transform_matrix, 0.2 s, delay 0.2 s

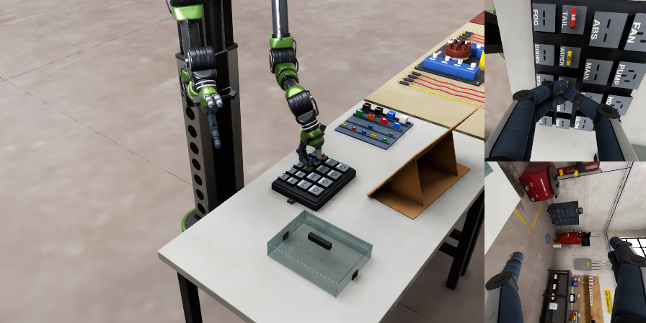R 503 -469 1258, 85 -49 -17, 15 -8 99, 126, tips 0 -75 146, 12 74 147, -12 74 147. L 495 -47 905, -11 -1 -99, 99 8 -11, 0, tips 0 6 144, 12 -6 144, -12 -5 144. Base. Camera 1425 -1189 1966, -61 54 -58, 68 73 -4
right matrix: 0.500 0.149 0.853 0.503 0.866 -0.084 -0.493 -0.469 -0.001 0.985 -0.171 1.258; gripper: 0.126; thumb: 0.000 -0.075 0.146; index: 0.012 0.074 0.147; middle: -0.012 0.074 0.147
left matrix: -0.084 0.991 -0.106 0.495 0.996 0.083 -0.009 -0.047 0.000 -0.106 -0.994 0.905; gripper: 0.000; thumb: 0.000 0.006 0.144; index: 0.012 -0.006 0.144; middle: -0.012 -0.005 0.144
base: 0.000 0.000 0.000

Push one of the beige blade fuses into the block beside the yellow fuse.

right matrix: 0.500 0.150 0.853 0.503 0.866 -0.084 -0.493 -0.469 -0.003 0.985 -0.172 1.258
left matrix: -0.092 0.990 -0.107 0.494 0.996 0.092 -0.009 -0.047 0.001 -0.107 -0.994 0.903; thumb: 0.000 0.005 0.143; index: 0.012 -0.002 0.143; middle: -0.012 -0.003 0.143
